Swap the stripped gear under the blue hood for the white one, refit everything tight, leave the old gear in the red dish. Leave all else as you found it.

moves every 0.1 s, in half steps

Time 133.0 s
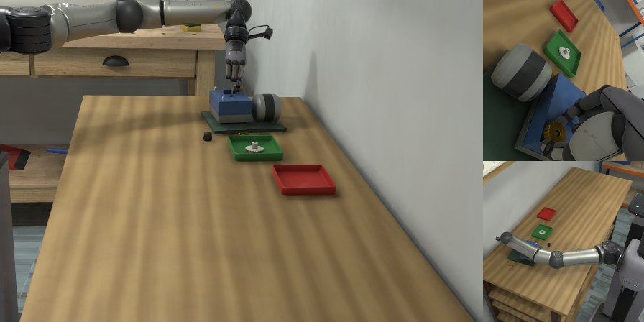C520 R501615714500600501502501400010t513524604i513556605m505537560r492534553e424575731

R496498499499372498500i502488497m500500497r500500498e403478567
R496496499499364498500r500500498
R496496499497368497500m500500497r500500498e437426523
R499496498499374498500r500500498
R499496498499382498500m500500498r500500498e495370461
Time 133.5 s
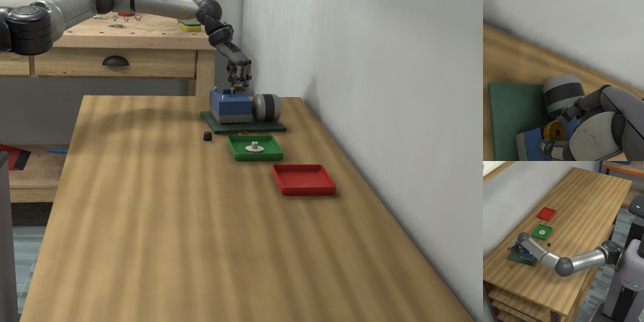C520 R501615714499600501584501446010t513524604i513556605m505537556r492534551e408563740

R499498498499388498500
R497498497499392498500m500500498r500501498
R497498497499390498500e557380373
R499498498499386498500
R498498499499378498500
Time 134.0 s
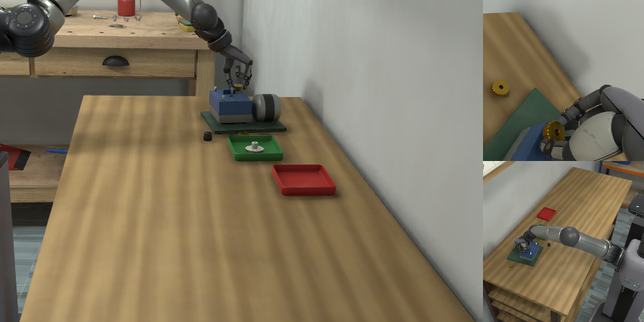C520 R501615714499600501597500526010t514524605i514556605m505537554r492535548e416535718

R498498499501370498500m500501499r500501499
R498498499501366498500e576524422
R498498499501364498500e574550447
R498498499501364498500
R498498499500362500500
